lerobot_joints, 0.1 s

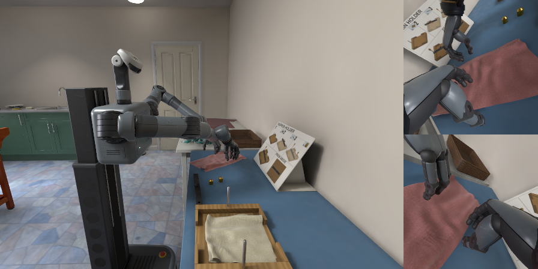R joints 92 -1 -95 59 72 -38 43, 573 291 46, 1 0 -100, 65 76 1, 28, tips 17 25 123, 25 69 125, 6 69 125, -15 69 121. L joints 42 115 -68 125 109 -26 -19, 449 411 55, -6 4 -100, -85 52 8, 80, tips 17 1 124, 28 -94 125, 6 -95 125, -17 -95 121. Torso joints 596. Base. Camera 433 -889 502, -3 97 -25, 100 3 0
{"right_j1.pos": 91.8, "right_j2.pos": -1.2, "right_j3.pos": -94.9, "right_j4.pos": 58.9, "right_j5.pos": 72.1, "right_j6.pos": -38.1, "right_j7.pos": 42.9, "right_grip.pos": 29, "right_thumb_x.pos": 16.8, "right_thumb_y.pos": 24.7, "right_thumb_z.pos": 123.3, "right_index_x.pos": 25.5, "right_index_y.pos": 68.7, "right_index_z.pos": 124.9, "right_middle_x.pos": 5.6, "right_middle_y.pos": 69.0, "right_middle_z.pos": 124.5, "right_ring_x.pos": -14.5, "right_ring_y.pos": 68.9, "right_ring_z.pos": 121.3, "left_j1.pos": 42.2, "left_j2.pos": 115.0, "left_j3.pos": -68.3, "left_j4.pos": 124.5, "left_j5.pos": 109.0, "left_j6.pos": -26.1, "left_j7.pos": -19.2, "left_grip.pos": 83, "left_thumb_x.pos": 16.8, "left_thumb_y.pos": 1.5, "left_thumb_z.pos": 123.5, "left_index_x.pos": 27.9, "left_index_y.pos": -94.4, "left_index_z.pos": 124.5, "left_middle_x.pos": 5.6, "left_middle_y.pos": -95.0, "left_middle_z.pos": 124.6, "left_ring_x.pos": -16.9, "left_ring_y.pos": -94.8, "left_ring_z.pos": 121.4, "t1.pos": 595.7, "forward.pos": 0.0, "left.pos": 0.0, "turn_left.pos": 0.0}

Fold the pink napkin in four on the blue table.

{"right_j1.pos": 91.9, "right_j2.pos": 0.8, "right_j3.pos": -95.7, "right_j4.pos": 60.9, "right_j5.pos": 71.1, "right_j6.pos": -38.0, "right_j7.pos": 45.1, "right_grip.pos": 29, "right_thumb_x.pos": 16.8, "right_thumb_y.pos": 24.8, "right_thumb_z.pos": 123.2, "right_index_x.pos": 25.3, "right_index_y.pos": 68.5, "right_index_z.pos": 124.8, "right_middle_x.pos": 5.6, "right_middle_y.pos": 69.1, "right_middle_z.pos": 124.5, "right_ring_x.pos": -14.9, "right_ring_y.pos": 68.9, "right_ring_z.pos": 121.3, "left_j1.pos": 42.4, "left_j2.pos": 113.3, "left_j3.pos": -67.6, "left_j4.pos": 124.3, "left_j5.pos": 106.8, "left_j6.pos": -27.0, "left_j7.pos": -17.4, "left_grip.pos": 84, "left_thumb_x.pos": 16.6, "left_thumb_y.pos": 1.4, "left_thumb_z.pos": 123.4, "left_index_x.pos": 28.3, "left_index_y.pos": -94.6, "left_index_z.pos": 124.5, "left_middle_x.pos": 5.6, "left_middle_y.pos": -94.9, "left_middle_z.pos": 124.6, "left_ring_x.pos": -16.6, "left_ring_y.pos": -94.3, "left_ring_z.pos": 121.3, "t1.pos": 595.7, "forward.pos": 0.0, "left.pos": 0.0, "turn_left.pos": 1.8}
